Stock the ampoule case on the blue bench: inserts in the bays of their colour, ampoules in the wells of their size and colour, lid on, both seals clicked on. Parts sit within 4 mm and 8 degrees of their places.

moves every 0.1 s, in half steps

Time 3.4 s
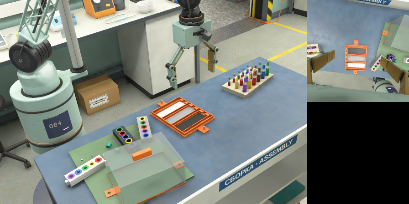C534 R521668536500600500416500445176e430513564

hold
R492496499500502500500
R479490498500504500460
R453494497500510500460
R428508496500516500460
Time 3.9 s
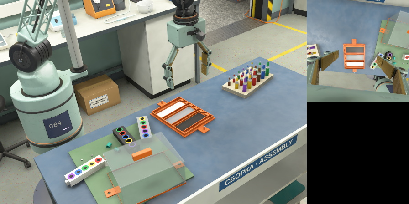C534 R514667536500600500414500450147e427510564

R409526495500520500460
R402532495500522500460
R400536496501522502460
R402538495500520503460
R405546493501520504468
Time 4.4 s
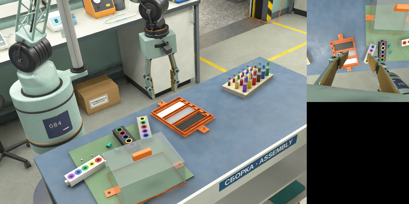C534 R488677534502600500405502468074e414504563

R409552495501520504500
R418564496500518503500
R426574497500516503500
R442582496500512503500
R460588497498508504500
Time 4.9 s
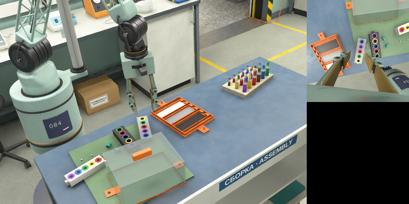C534 R468696533501600500402501482064e416506557

R477578499498506504500
R491560502
R496536501
R500520500
R500510500
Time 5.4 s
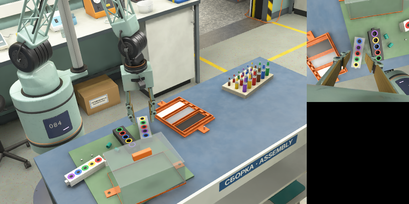C534 R466709533500600500401500484064e428514551

hold
R500500500
hold
hold
R500502500
R500516500
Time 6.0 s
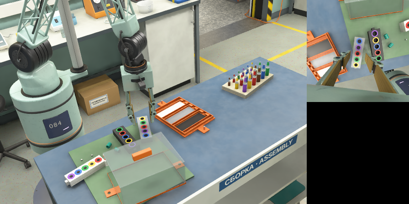C534 R466709533500600500401500484064e428514551

R502530499
R503540500
R500538500
R500528500
R500514500
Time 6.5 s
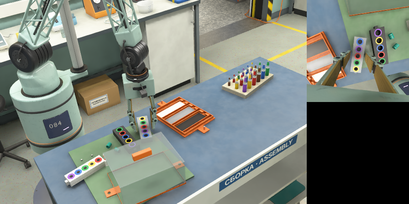C534 R467718533500600500401499484064e436520548

R500506500
R500502500
hold
R500498500502500499478
R500500500
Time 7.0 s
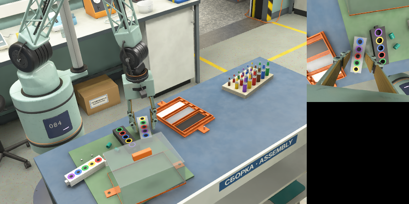C534 R467718533500600500401500484060e436521547

hold
hold
hold
hold
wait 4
R503486500
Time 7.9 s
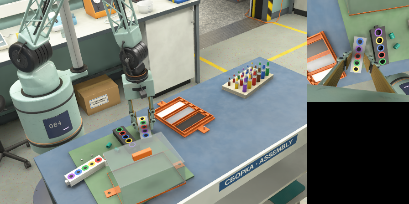C534 R467718533500600500401500484047e436521547

R508470504500506500500
R527462517500522500500
R553464531500538500500
R570472541500548503500
R576480546500554500500
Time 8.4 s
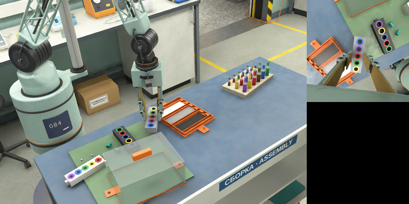C534 R478709540498600499401498514047e434517556

R579490546500558497500
R577492547502558496500
R579496546502558496500
R579498546502558496500
R572506544502554496500
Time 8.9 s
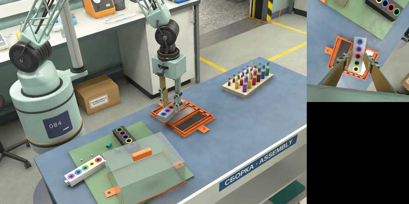C534 R499708553498600499423499564047e443521566

R563512538502546496500
R541522525502530496500
R521528512502516496500
R507522502
R500512500
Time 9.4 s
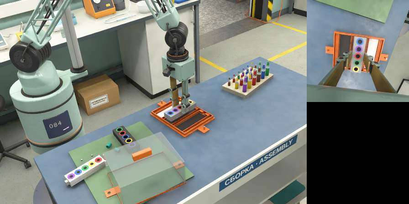C534 R507714557500600500437500578047e450526569

hold
hold
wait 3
R499502498
R497504500
R497504500
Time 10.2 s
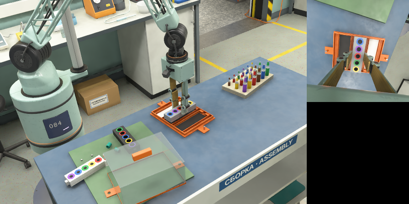C534 R507715557500600500437500578047e451527568

R497504500502500499500
R499506498
R499508498
R500508500
R501508502
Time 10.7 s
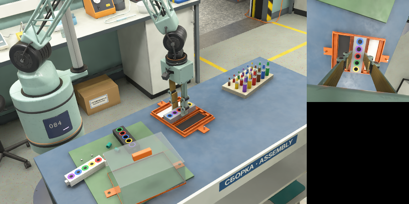C534 R506717557500600501437500578047e452528567

R501508502
R500508500
R500506500
hold
R500500500
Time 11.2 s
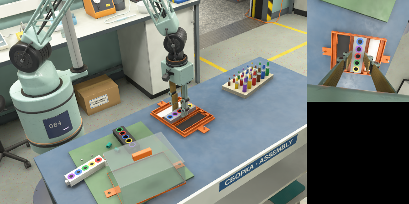C534 R507718557500600501437500578047e453529568

hold
hold
R500500500500500500510
R500500500500500500507
hold
hold
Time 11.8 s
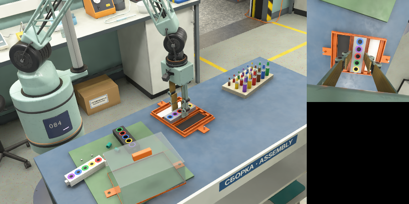C534 R507718557500600501437500578055e453529567

hold
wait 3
R500492500
R500478500
R491464494500494500500
R475460483500484500500
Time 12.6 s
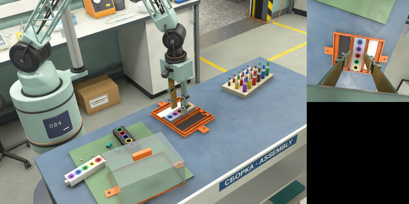C534 R505713556501600500434500575055e450526568

R453464470500468500514
R432470455500454500500
R418476446500446500500
R414480444500442503500
R412486445498442504500
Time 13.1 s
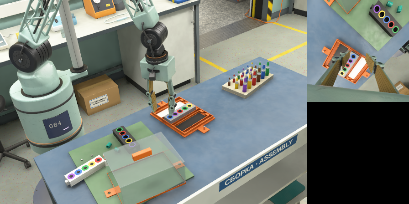C534 R486706543502600501407501538069e436517560

R414488444498442504500
R413490443498440504500
R412490445498440504500
R414492444498442504500
R414494444497442502500
